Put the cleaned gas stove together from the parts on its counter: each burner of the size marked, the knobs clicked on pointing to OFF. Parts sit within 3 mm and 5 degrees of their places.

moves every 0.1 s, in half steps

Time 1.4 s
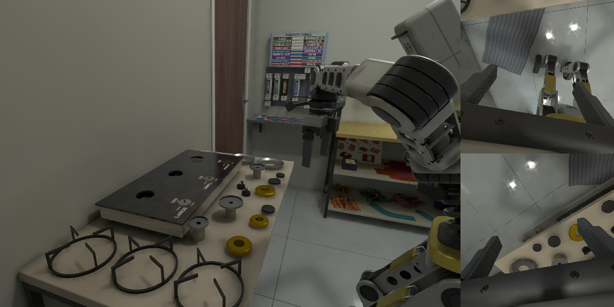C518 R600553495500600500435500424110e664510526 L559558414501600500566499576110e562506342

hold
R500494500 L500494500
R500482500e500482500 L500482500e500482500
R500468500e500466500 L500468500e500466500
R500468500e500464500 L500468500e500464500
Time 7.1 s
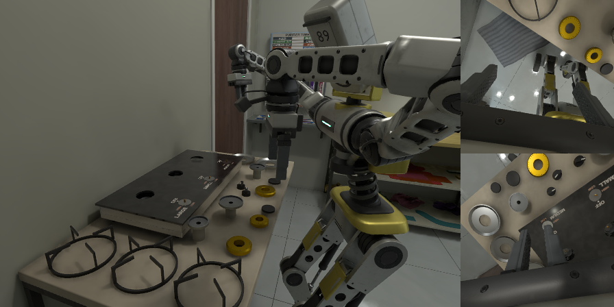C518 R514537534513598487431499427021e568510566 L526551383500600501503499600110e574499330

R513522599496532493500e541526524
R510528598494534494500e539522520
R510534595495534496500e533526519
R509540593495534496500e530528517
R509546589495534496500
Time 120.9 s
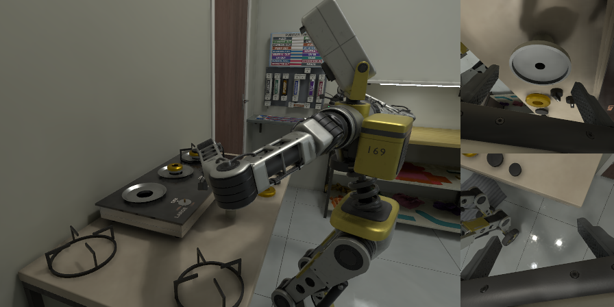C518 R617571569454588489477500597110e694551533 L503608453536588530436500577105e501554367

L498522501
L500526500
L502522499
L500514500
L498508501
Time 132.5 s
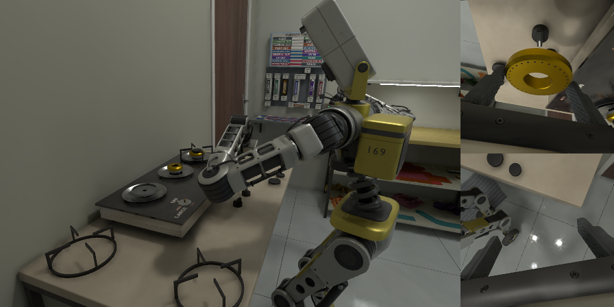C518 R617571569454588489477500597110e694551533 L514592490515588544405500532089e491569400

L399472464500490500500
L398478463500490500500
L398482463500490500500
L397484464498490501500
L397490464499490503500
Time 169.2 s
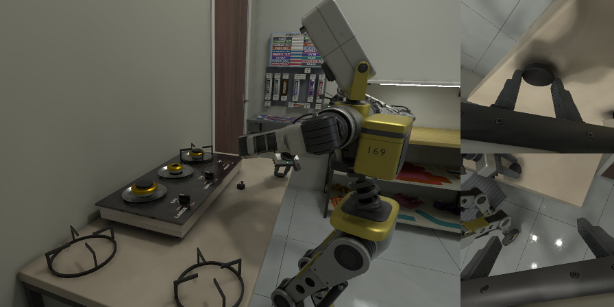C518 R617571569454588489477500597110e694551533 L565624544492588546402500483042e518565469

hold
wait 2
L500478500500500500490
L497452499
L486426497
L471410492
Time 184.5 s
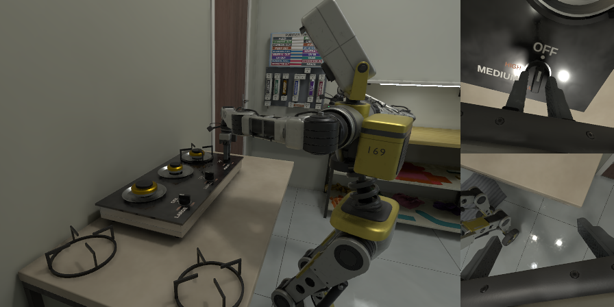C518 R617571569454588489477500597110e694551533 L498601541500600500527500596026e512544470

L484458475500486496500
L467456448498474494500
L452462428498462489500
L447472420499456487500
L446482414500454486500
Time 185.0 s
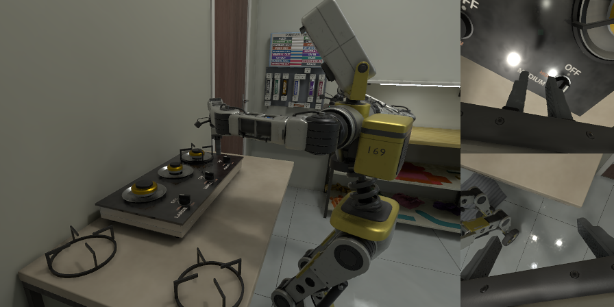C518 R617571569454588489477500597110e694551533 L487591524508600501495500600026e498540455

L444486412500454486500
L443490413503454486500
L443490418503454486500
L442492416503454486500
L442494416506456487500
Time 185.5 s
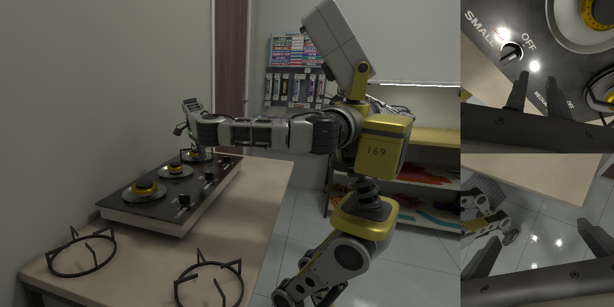C518 R617571569454588489477500597110e694551533 L471588500519598510452500588026e486541430

L442496416507456489500
L440496417508454490500
L442498419508454490500
L440498417508454490500
L439500418511454491500
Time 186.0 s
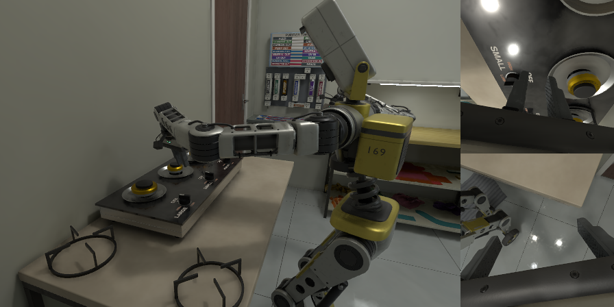C518 R617571569454588489477500597110e694551533 L454587477520594527419500559026e484543405

L437500419512454493500
L436502417511454495500
L436504417511456495500
L438506416512456497500
L436506417513454499500
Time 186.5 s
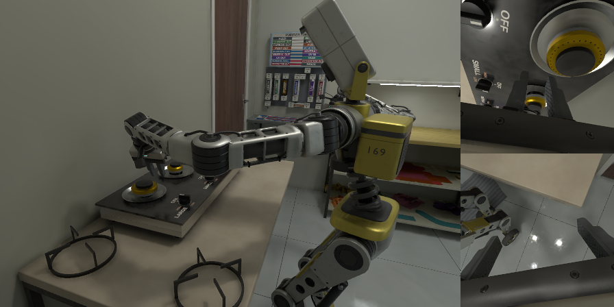C518 R617571569454588489477500597110e694551533 L437588454508589545402500518026e489545387

L436506417513454499500
L435508416513454499500
L433510417513454501500
L433512417513454501500
L434516414512454504500
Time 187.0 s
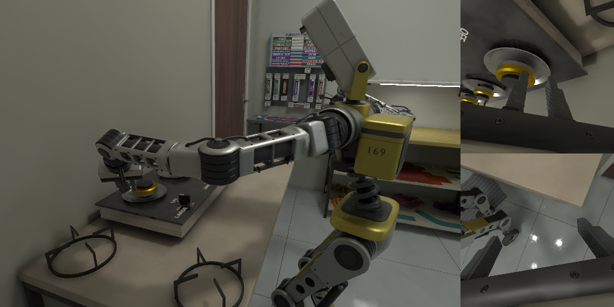C518 R617571569454588489477500597110e694551533 L418591430486582555403501474026e493545376

L432518415512454504500
L432522415513454506500
L436528417511454507500
L439538418510456508500
L442546428508458509500
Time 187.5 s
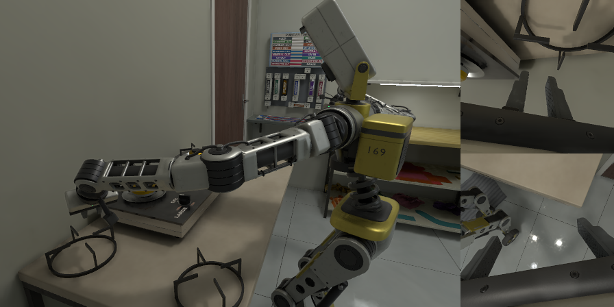C518 R617571569454588489477500597110e694551533 L400599407457574551424501436026e495548374

L460554452506468506500
L480552475503480505500
L492532491
L498510497
hold
hold
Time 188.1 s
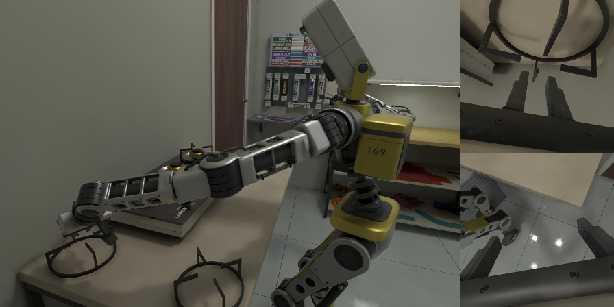C518 R617571569454588489477500597110e694551533 L396608401449572547432500426026e495553376

hold
L500512500
L500522500
L499522503
L498516501
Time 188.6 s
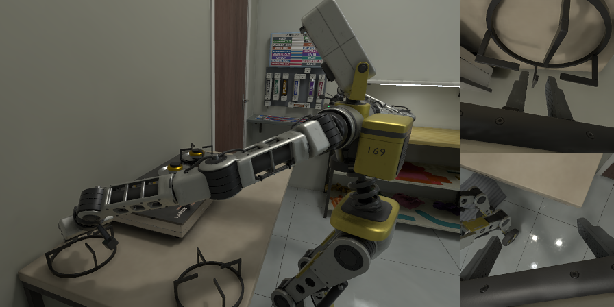C518 R617571569454588489477500597110e694551533 L396612402449572547432500426026e494555378

L499512498
L500510500502498499524
hold
L500500500500500500500
hold
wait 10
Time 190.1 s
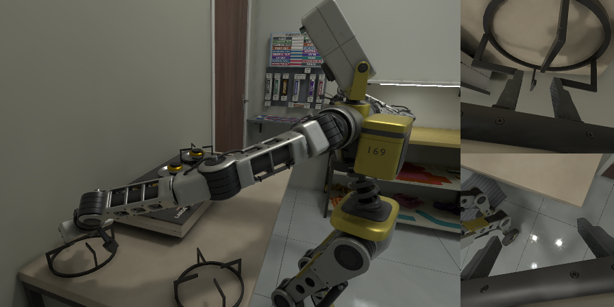C518 R617571569454588489477500597110e694551533 L396613401449572547433501426040e494556379

L501476502
L501450502e504466476
L505420508500504500500
L512404523500508500500
L518402540500508500500
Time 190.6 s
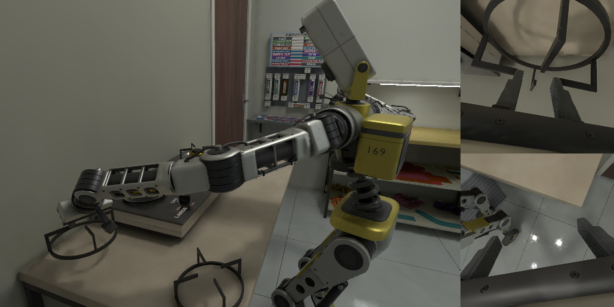C518 R617571569454588489477500597110e694551533 L397598404450572548431500428040e496548373

L526410557503508501500
L532422572503510501500
L535434582501510502500
L538446590500510500500
L541456595500510500500
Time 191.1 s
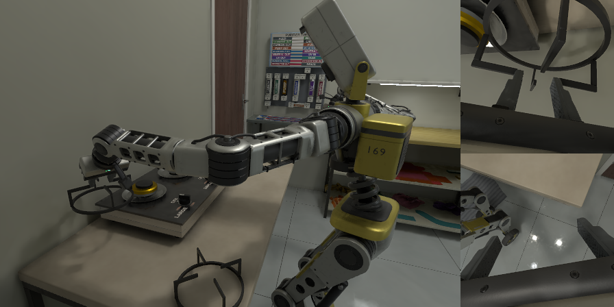C518 R617571569454588489477500597110e694551533 L406578424455572552425501434040e498542369

L543466598501510502500
L543472598503510501500
L543478598502510499500
L545482602500510500500
L545488602501510502500
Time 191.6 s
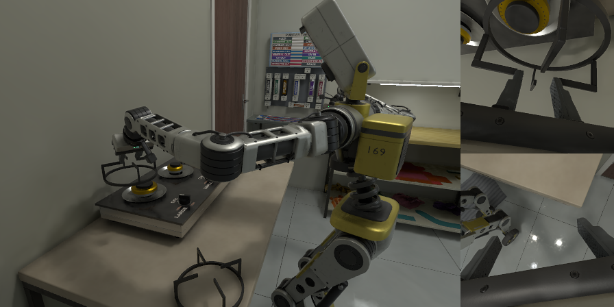C518 R617571569454588489477500597110e694551533 L416572449459572556419501441040e494542374

L545494602503510501500
L544498600502510499500e477498545
L544502600500510500500e479496546
L545506602500510500500
L545512602500510500500
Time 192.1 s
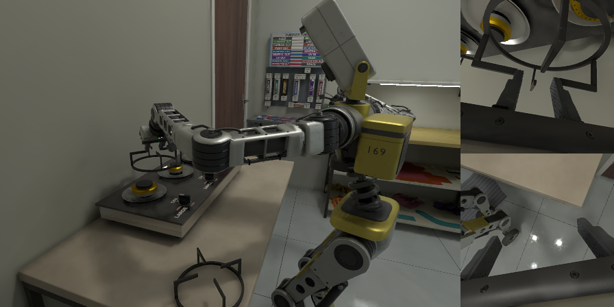C518 R617571569454588489477500597110e694551533 L430572480465572560414501449040e488542387

L543516598501510502500
L544524595501510502500
R500500500 L540540586500508500500
L532556570500508500500
L517560539
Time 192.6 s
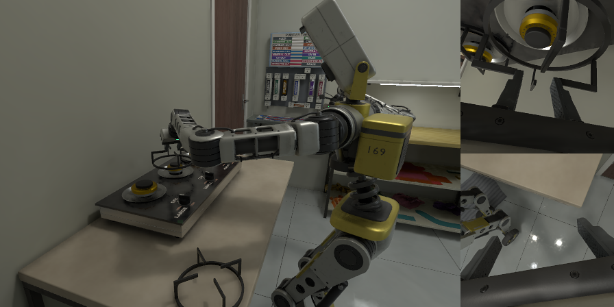C518 R617571569454588489477500597110e694551533 L441582505470572563410500457040e485547404

L505554511
L501530497502500499500
hold
hold
L500498500
L500498500
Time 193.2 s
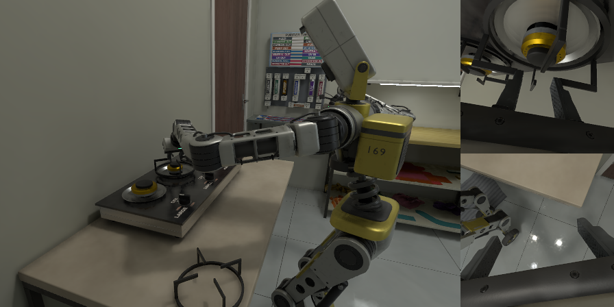C518 R617571569454588489477500597110e694551533 L442590507471572563410501457040e485550405

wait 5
L500500500
L499504498
L500508500
L500510500
L502510499
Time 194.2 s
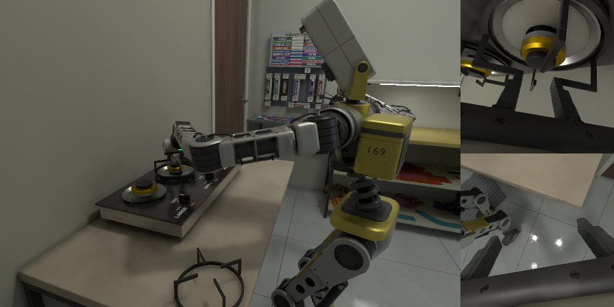C518 R617571569454588489477500597110e694551533 L442591507471572563410501457040e485551405

L502508499
L500508500
L500508500
L502506499
hold
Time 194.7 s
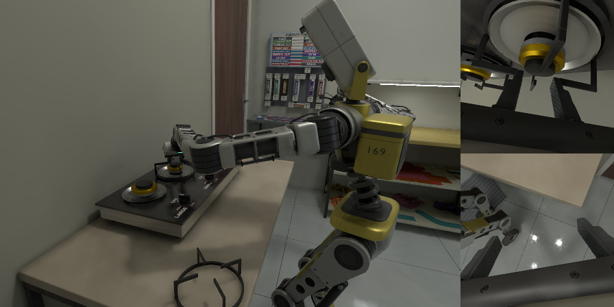C518 R617571569454588489477500597110e694551533 L442594507471572563410501457040e485552405

hold
hold
L499500498500500500490
L499500498500500500490
L500500500500500500496
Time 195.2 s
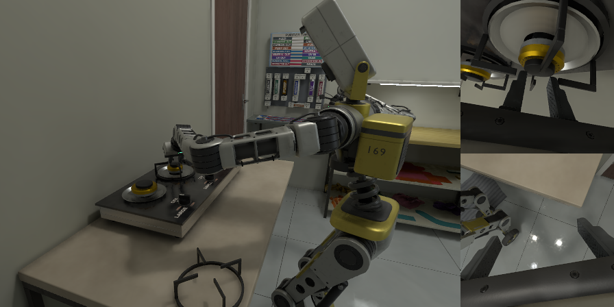C518 R617571569454588489477500597110e694551533 L442594506471572563410501457027e485552405

hold
hold
hold
L500484500
L503466493
L512452466496500498500
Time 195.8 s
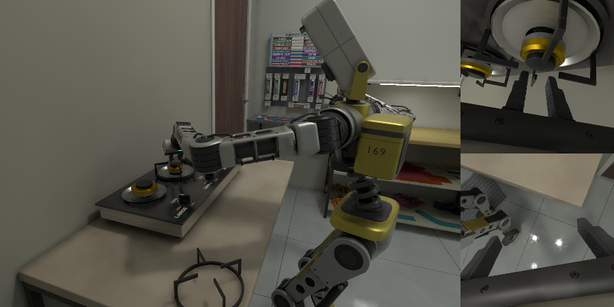C518 R617571569454588489477500597110e694551533 L442591506471572563409501457026e485551404

L522450434493500497500
L530460413492500495500e511468424
L532474401490500495500
L536484397490500495500
L537488394490500495500
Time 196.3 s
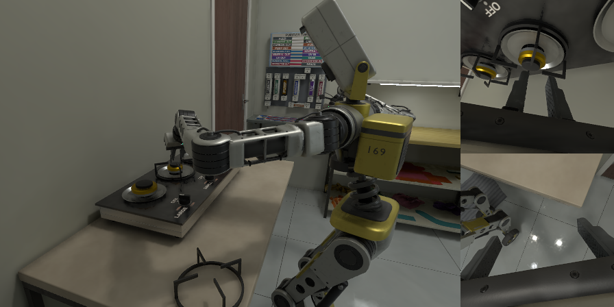C518 R617571569454588489477500597110e694551533 L450580483473577557410500457026e490544383

L537492394490498495500
L537496394490498495500
L537500394490500495500
L537500394489500493500
L537502394489500493500
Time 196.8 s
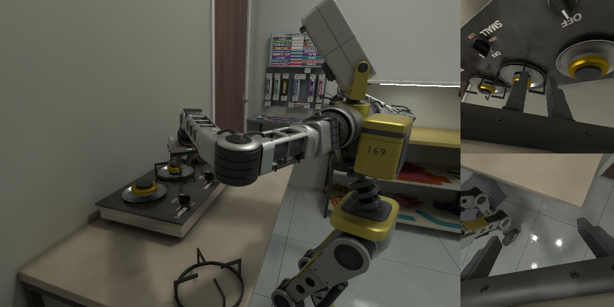C518 R617571569454588489477500597110e694551533 L460579453476584549410500456026e504539361

L536506392490500495500
L536508392490500495500
L537510394490500495500e582488446
L536512397490500495500
L536514397491500494500
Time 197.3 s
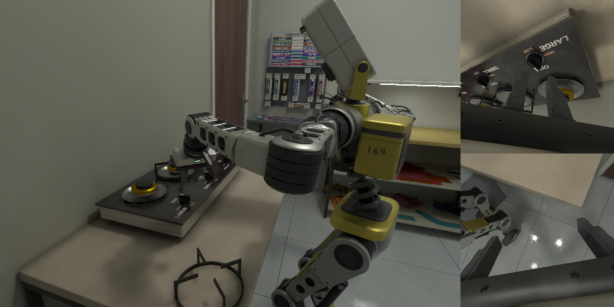C518 R617571569454588489477500597110e694551533 L470581424480589541410500456026e527534345

L535518395489500493500
L535522395490500495500
L535526398490500495500e583492481
L536530399490500495500e574496489
L532538401490500495500e564500493
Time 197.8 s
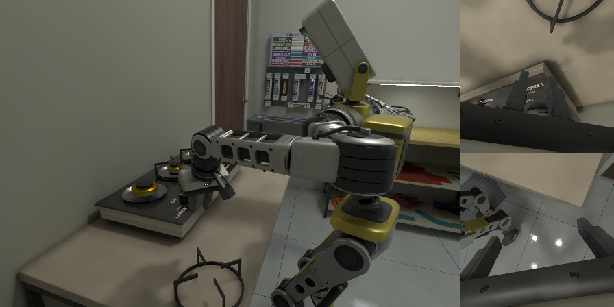C518 R617571569454588489477500597110e694551533 L480587395484593532410500456026e550531338

L532546404490498495500
L529560415490498495500
L525572427490500495500
L515572453492500495500e506508498
L507562477494500499500
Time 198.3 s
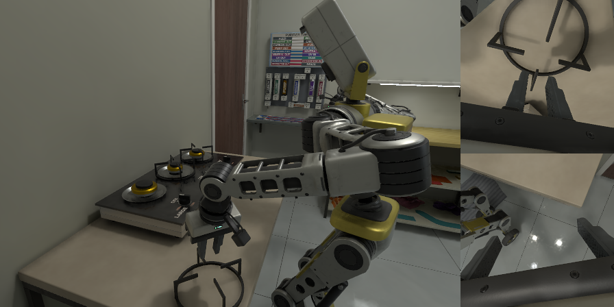C518 R617571569454588489477500597110e694550533 L488604374488596524411501455026e560531338

L503536493
hold
L500500500
hold
L500502500
L500510500499502498500
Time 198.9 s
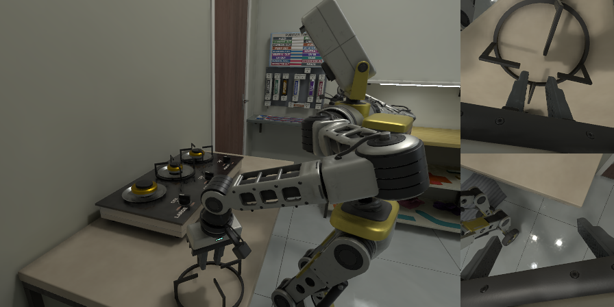C518 R617571569454588489477500597110e694550533 L488609373488597523411500455026e559532338

L498518501
L498520501500502500500
L498516501
L500512500
L497508499500500500524
